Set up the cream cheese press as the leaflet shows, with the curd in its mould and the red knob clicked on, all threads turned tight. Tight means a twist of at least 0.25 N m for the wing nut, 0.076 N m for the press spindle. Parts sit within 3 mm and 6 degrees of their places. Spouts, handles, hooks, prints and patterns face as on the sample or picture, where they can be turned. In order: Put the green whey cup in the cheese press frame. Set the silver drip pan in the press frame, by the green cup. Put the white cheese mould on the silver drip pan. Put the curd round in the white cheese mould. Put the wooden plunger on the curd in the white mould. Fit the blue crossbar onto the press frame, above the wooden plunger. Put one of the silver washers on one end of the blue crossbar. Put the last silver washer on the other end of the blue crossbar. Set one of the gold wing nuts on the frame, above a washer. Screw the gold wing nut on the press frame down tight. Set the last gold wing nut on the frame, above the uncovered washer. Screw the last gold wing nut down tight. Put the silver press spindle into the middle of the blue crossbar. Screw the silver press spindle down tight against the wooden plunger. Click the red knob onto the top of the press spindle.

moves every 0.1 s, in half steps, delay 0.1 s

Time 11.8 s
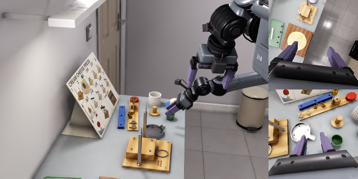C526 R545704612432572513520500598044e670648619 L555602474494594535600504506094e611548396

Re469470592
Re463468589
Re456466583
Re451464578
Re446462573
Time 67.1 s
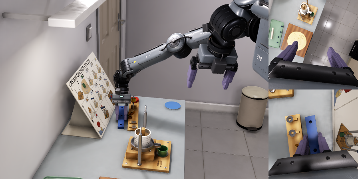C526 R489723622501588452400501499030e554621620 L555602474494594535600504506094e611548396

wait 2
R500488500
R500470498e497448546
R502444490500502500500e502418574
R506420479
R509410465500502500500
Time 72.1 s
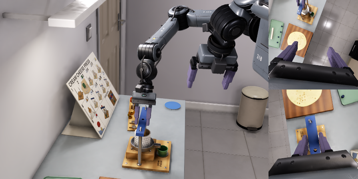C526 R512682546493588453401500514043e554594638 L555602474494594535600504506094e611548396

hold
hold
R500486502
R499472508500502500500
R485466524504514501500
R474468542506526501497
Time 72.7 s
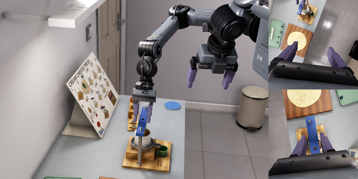C526 R511677548491588454402499518043e555592640 L555602474494594535600504506094e611548396

R466480553506532503500
R463494558505534505500
R468500561505536505500
R472500564505536505495e523494527
R478500565503536507500e527492529
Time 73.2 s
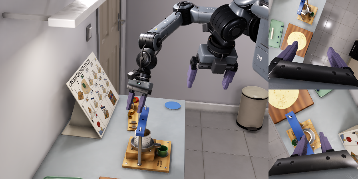C526 R502675564474590464413494548037e561590647 L555602474494594535600504506094e611548396

R484500566501536506500
R492504566500534508500
R494506564498534510497
R499514559496534509500
R500522553496534509500
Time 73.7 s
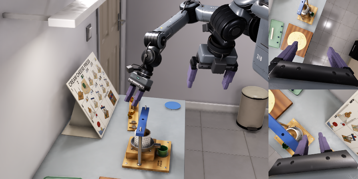C526 R500676582457587475434489574034e571590656 L555602474494594535600504506094e611548396

R505532548494534511500
R506538544493534513500
R511544541491534515500
R509548536491532515497
R512550533491532515500
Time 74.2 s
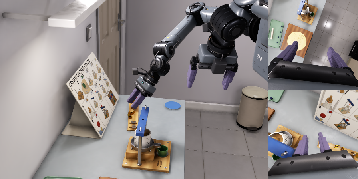C526 R502687594441579485462489592034e580596661 L555602474494594535600504506094e611548396

R512552533491532515500
R514556533489530516500
R514556533489530516500
R513556531489532514500e492534486
R509556528491530515500e485536481
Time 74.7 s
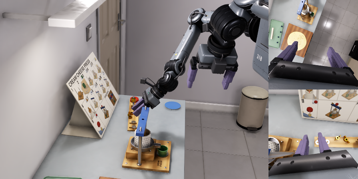C526 R505702603428570498493495600031e582604660 L555602474494594535600504506094e611548396

R501546516493520513500
R499534508495512507500
R496516501497506504500
hold
hold
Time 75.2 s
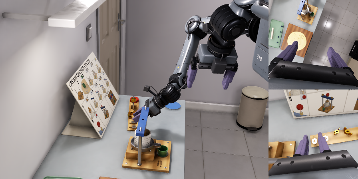C526 R505710605424565504504499600031e579610657 L555602474494594535600504506094e611548396

R500500500
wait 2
R498514500
R496526499498500500500
R494532499
R492532500
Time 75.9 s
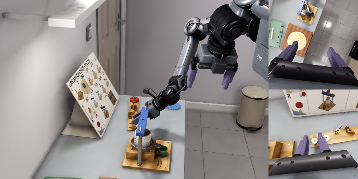C526 R504715605424565503504500600031e578613655 L555602474494594535600504506094e611548396

R494530501
R496524499
R498514500
hold
hold
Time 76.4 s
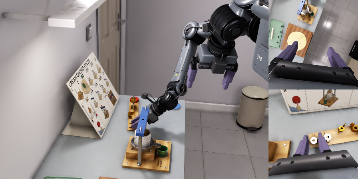C526 R503720605424565503504500600031e576616652 L555602474494594535600504506094e611548396

R500500500500500500488
hold
hold
hold
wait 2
R500484500500500500497
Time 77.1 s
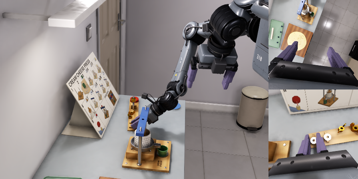C526 R503720605424565503504500600021e576616652 L555602474494594535600504506094e611548396

R500464498500498500500
R499438496500494500500
R500416488500492500500
R501402482500490500500
R500396478498486500500
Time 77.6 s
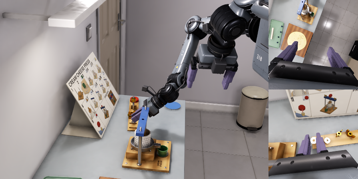C526 R504704603424565500500500600021e582606660 L555602474494594535600504506094e611548396

R500394478498484500500
R501396474500486500500e528450526
R502402458500484500500e516462513
R503414440500482500500e505474507
R507436420500484500500e479488494
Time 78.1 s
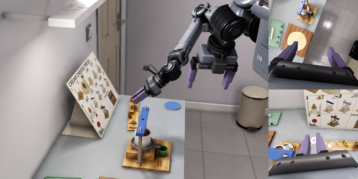C526 R504676594425565488485500599021e588594666 L555602474494594535600504506094e611548396

R506460403500484500500e453502477
R506480393500484500500e438512464
R508494390500484500500e431518455
R508500390500486500500e429522446
R508502390500486500500e430524438
